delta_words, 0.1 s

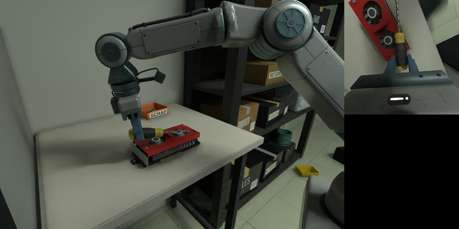R -91 225 453, 16 98 12, 22 8 -97, 30. Base. Camera 332, 0 35 94, 100 0 0

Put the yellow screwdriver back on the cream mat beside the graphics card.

R away 14 cw 15 tipright 1 close 30
